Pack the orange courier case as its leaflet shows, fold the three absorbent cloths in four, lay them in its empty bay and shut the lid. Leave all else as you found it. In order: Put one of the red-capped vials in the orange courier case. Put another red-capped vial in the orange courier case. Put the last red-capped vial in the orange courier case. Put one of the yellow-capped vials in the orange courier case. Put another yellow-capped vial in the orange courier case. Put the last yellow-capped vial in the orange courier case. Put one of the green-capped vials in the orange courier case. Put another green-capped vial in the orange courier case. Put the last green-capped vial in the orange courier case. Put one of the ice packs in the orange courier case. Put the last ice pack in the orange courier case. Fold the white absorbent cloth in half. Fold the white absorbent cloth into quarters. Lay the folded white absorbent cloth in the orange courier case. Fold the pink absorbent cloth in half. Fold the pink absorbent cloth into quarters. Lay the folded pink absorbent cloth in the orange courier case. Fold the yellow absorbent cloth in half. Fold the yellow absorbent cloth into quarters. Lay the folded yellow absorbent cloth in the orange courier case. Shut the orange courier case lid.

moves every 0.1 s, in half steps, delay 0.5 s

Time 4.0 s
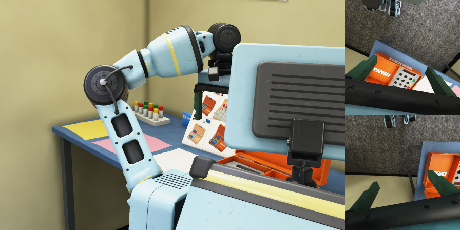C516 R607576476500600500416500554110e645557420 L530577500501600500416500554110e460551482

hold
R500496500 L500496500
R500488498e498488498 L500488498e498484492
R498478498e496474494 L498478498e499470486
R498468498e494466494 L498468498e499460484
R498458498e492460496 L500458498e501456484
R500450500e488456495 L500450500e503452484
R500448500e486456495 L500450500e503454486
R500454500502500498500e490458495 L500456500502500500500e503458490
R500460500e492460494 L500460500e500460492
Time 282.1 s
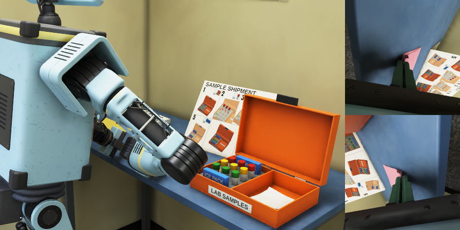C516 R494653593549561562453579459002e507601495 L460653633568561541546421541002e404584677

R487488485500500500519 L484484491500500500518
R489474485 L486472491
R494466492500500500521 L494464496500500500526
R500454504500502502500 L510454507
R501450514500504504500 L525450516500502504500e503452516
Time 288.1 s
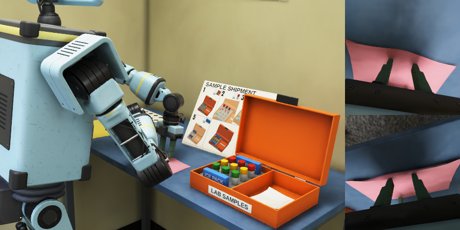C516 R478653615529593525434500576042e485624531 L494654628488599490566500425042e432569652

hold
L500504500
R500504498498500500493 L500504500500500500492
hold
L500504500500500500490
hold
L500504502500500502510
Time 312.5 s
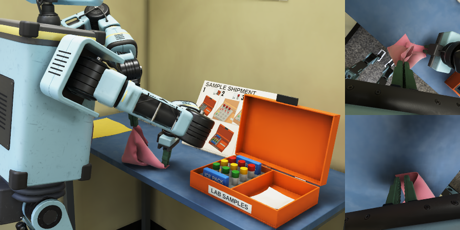C516 R492655612484599506464500407010e515591533 L464615607507598520595500467002e426521653

R513502517500500500500
R509500513500500500528
R504496506
R502492500
R498492494
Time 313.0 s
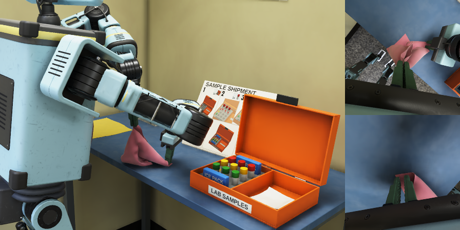C516 R496655617484599506464500407009e514590537 L464615607507598520595500467002e426521653

R497496490
R495500488e507494490
R495502488
R498500494
hold
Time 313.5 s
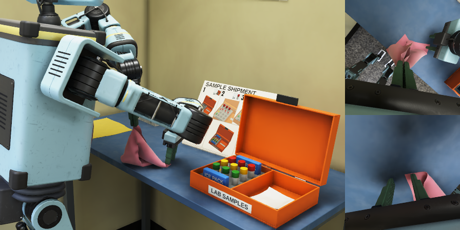C516 R497654618484599506464500407037e514590538 L464615607507598520595500467002e426521653

R500500500
hold
L500500500
hold
hold
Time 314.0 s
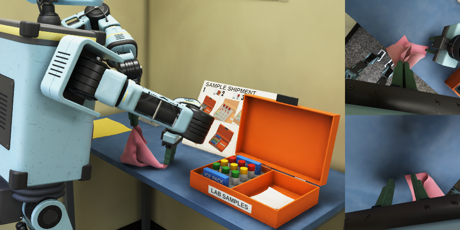C516 R496654616484599506464500407037e515589536 L464615607507598520595500467002e426521653

hold
hold
hold
hold
hold
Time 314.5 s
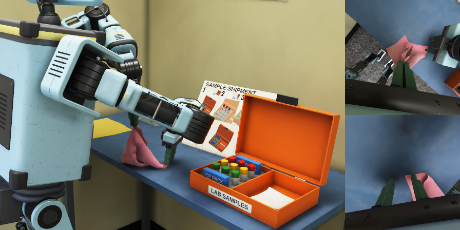C516 R496654616484599506464500407037e515589536 L464614607507598520595500467002e426521653

hold
hold
hold
hold
hold
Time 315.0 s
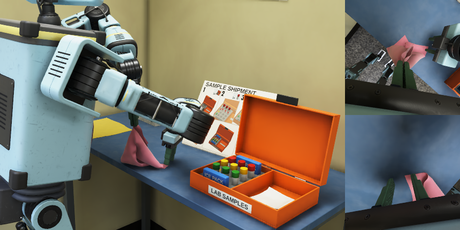C516 R496654616484599506464500407037e515589536 L464614607507598520595500467002e426521653

hold
R500500500500500500486
hold
hold
hold
R500500500500500500488
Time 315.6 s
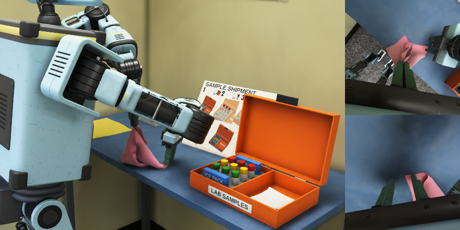C516 R496654616484599506464500407037e515589536 L464615607507598520595500467002e426521653

hold
hold
hold
R498500498498500502500
R494500494496500502500
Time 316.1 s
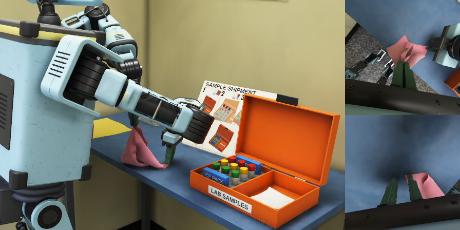C516 R496654616484599506464500407012e515589536 L464615607507598520595500467002e426521653

R490498491494500502500
R490498491494500502500
R490500491494500504500
R488500491492500504500
R490500491492500502500
R492502492494500502500
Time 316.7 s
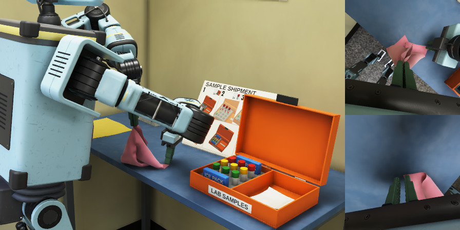C516 R495654615483598503464497407011e515589537 L464615607507598520595500467002e426521653

R492506494
R496510498498500502500
R498508500
R500504500
hold
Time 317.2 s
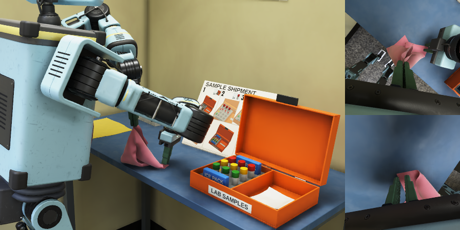C516 R492654612481598497465490407011e515589538 L464615607507598520595500467002e426521653

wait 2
R500504502500500500506
R502504504500500500511
R502504504
R504504504500500500505
R504504504
R504504504500500500506
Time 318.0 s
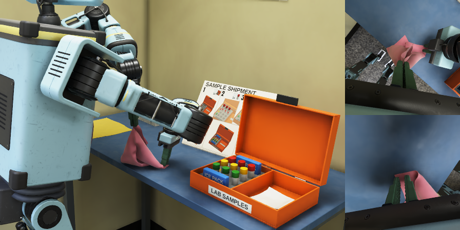C516 R492655612480598496465489407016e514590538 L464615607507598520595500467002e426521653

R502504504
R502504506498500500505
R502504506
R502504504500500500500
R502506502506500498500
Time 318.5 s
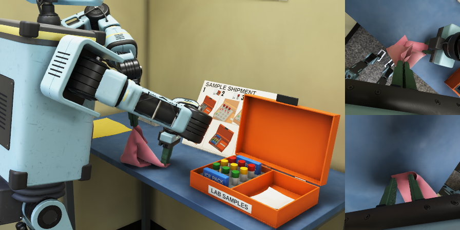C516 R492655613480598497465490407031e514590539 L464615607507598520595500467002e426521653

R502506500510500497500
R502506498512500495500
R502508498512500495500
hold
hold
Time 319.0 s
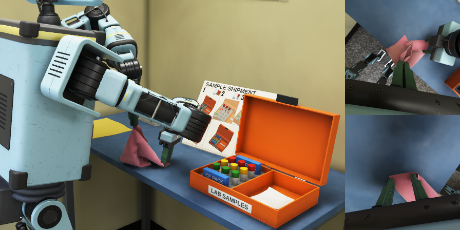C516 R492654615480598497465490407037e514590540 L464615607507598520595500467002e426521653

hold
R500506500500500500491
R502506502500500500490
R502506504500502500495
R504506504500502500490
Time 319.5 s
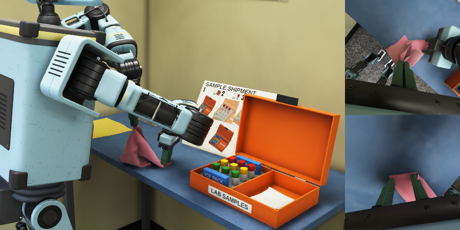C516 R493655615484598506465500406037e515590536 L464614607507598520595500467002e426521653

R504506504500500500500
R502506504500500500497
R502506504
R502506504500500500494
R504506504
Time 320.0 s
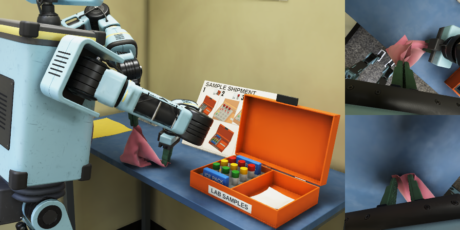C516 R493655615484598506464500407018e515590537 L464615607507598520595500467002e426521653

R504506504500500500495
R502506506
R502506506
hold
hold
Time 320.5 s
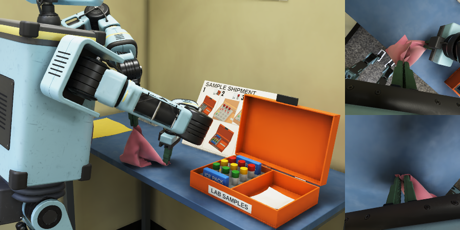C516 R493655617484598506464500407007e514590538 L464615607507598520595500467002e426521653

hold
Le499512510
Le500538526
Le502558534
Le500566534
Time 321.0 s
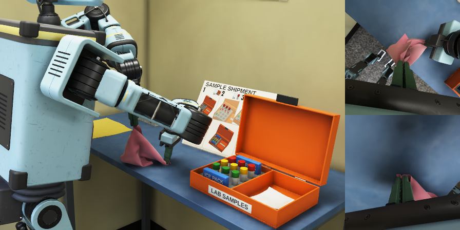C516 R494655618484598506464499407003e514590539 L464615607507598520595500467002e426521653

Le498566530
Le499568524
Le499570520
Le497570516
Le495572512
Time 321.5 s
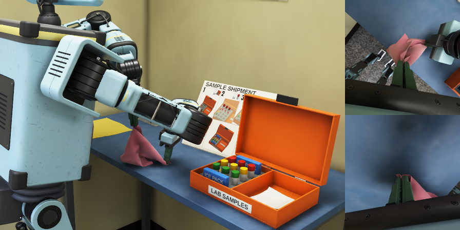C516 R494655618484598506464500407002e514590539 L464614607507598520595500467002e427532659

Le496570506
R504500498 L506506498
R510496499 L514510493e507522490
R516492499 L519512489
R516488499 L519514489
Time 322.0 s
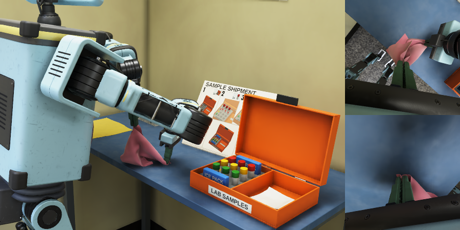C516 R494655618484598506464500407002e514590539 L465614607507598520595500467002e426551665

R522490501 L523518487500496500500
R528494502500498498500 L527522484500494500500
R534498500500496498500 L531528482500492500500
R538500500 L533532480498492500500
R540500500500498500500 L531536480500492500500
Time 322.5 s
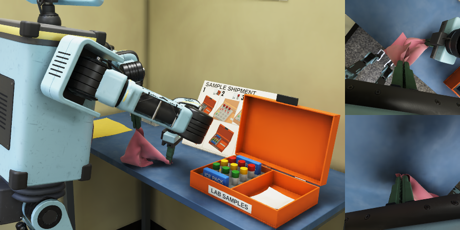C516 R497653617484598506464500407002e515589538 L468617605507598520595500468002e428559662

R540500500500496498500 L529538482500492498500
R540500500 L527538482500492498500
R538500502498498498500 L527540484500494500500
R538500502498498498500 L525542485500494500500
R538500500500496498500 L525542485498494498500
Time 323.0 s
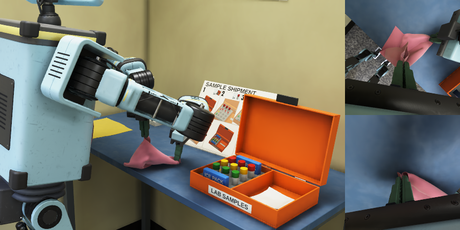C516 R506652618484599506466500406002e516587538 L476625600505598520597501474002e432563654

R538500500 L523544485500494498500
R538500502500498498500 L523544485500494500500
R532500502 L521536485500496500500
R524498501500498500500 L517530491500496498500
R514500501 L508518494
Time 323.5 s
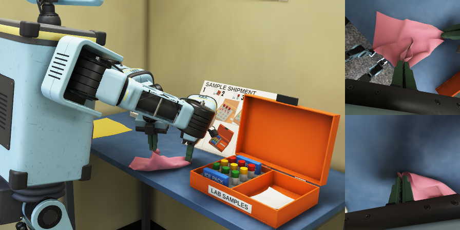C516 R517652618486599504469500405002e516586540 L484636595504598520598500481002e435570645

hold
L500500500
hold
hold
L500500500500500502514
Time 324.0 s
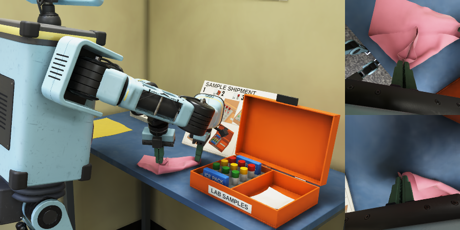C516 R525652618486599504471500404002e516584542 L489645592504598521599500485002e437575638

hold
hold
hold
hold
hold
hold
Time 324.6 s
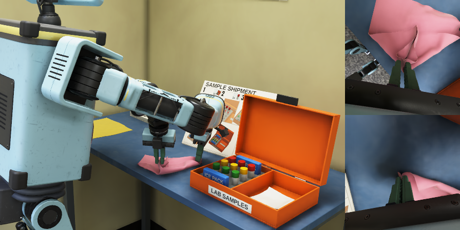C516 R525652618486599504471500404002e516584542 L489645592503598521599500485016e437575637

hold
hold
hold
hold
hold
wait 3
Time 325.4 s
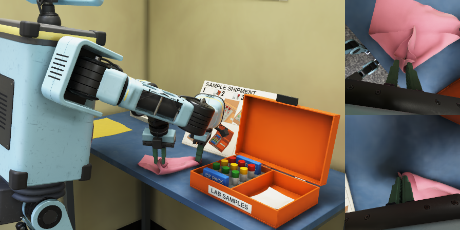C516 R525652618486599504471500404002e516584542 L489645592503598521599500485016e437575637

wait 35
L500500500500500500504
L500492502
L498480502500500500517
L496474504
L496476508
L493482512498492500500e497486518
L491486514494484500500
L489490517494478498500
L485492523492474498500
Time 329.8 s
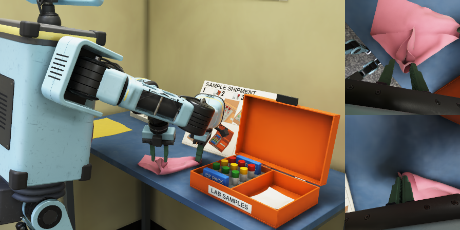C516 R525652618486599504471500404002e516584542 L488642593503598521599500485037e437573639

L480494529492470500500
L480494531492468500500
L480494529490468499500
L480494529490468499500
L482496531492470498500
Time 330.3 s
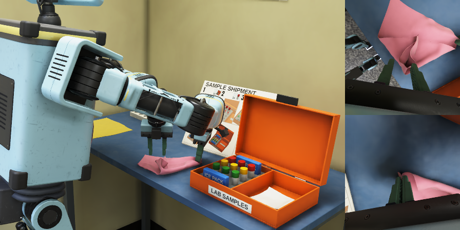C516 R525652618486599504471500404002e516584542 L485638597501599516600499501037e434572646

L484498531492470498500
L486502531492468498500
L488504531492468498500
L488506531492470496500
L490506531494468494500e470504532
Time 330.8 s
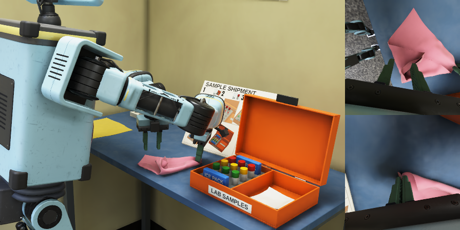C516 R525652618486599504471500404002e516584542 L480636606499600507595499531037e427574657

L492508532494468494500
L494510532494470494500
L494514534494468496500
L494514534494468496500
L494514534494468494500
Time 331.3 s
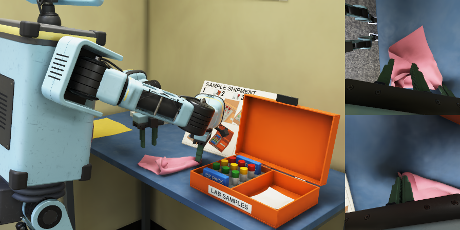C516 R525652618486599504471500404002e516584542 L477637614501600500581499558037e419577667

L494514534494468494500
L494512530496472494500
L496510526496476496500
L497508520496482496500
L499506514498486498500
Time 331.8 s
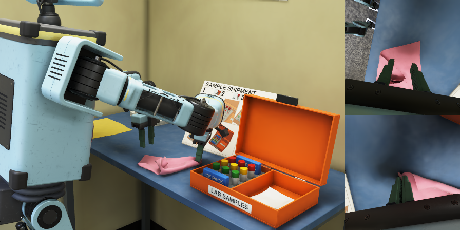C516 R525652618486599504471500404002e516584542 L475641624507600496559499580037e410581673

L500502506
L500500502500498500500
hold
hold
L498512500
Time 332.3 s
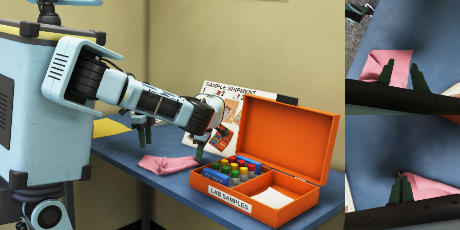C516 R525652618486599504471500404002e516584542 L474643630512599494541500591037e404584677

L498522498
L498528498
L500528498
L500528498
L498528498
L498524500
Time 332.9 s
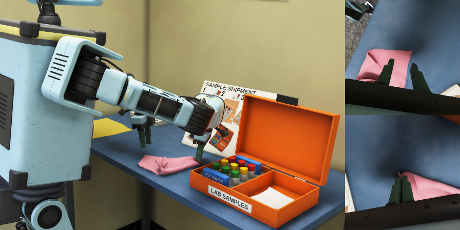C516 R525652618486599504471500404002e516584542 L474645630512599494540500592037e403585676

L500518500
L500516500
L500514500
L500508500
hold
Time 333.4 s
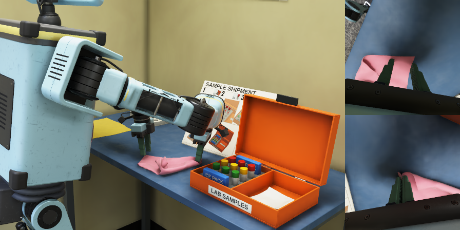C516 R525652618486599504471500404002e516584542 L474652630512599494540500592037e403589675

R500500500
hold
hold
L502500498
L504498498
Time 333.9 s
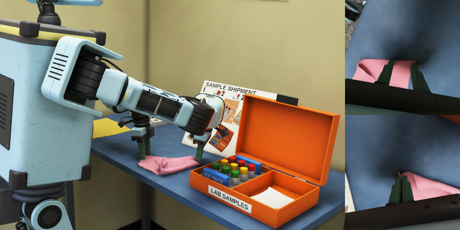C516 R525652618486599504471500404002e516584542 L474655630512599494540500592037e403590674

L508498496e508492500
L508498496500500498500
L504502498
L500506500
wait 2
L500506500500500502490
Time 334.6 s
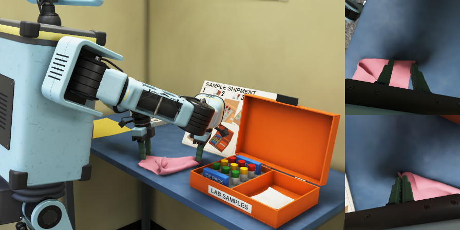C516 R525652618486599504471500404002e516585541 L475655629513599494540500592037e404589674

L500506500500500500490
hold
L498506502500500500504
hold
L498506502500500500494
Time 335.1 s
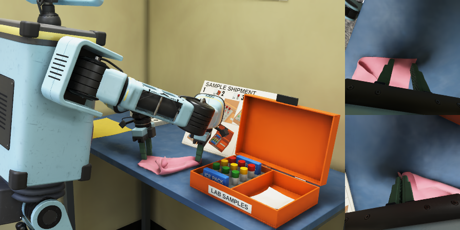C516 R525652618486599504471500404002e516584541 L475655629513599494540500592036e404589674

hold
hold
hold
L498506502502500502495
hold
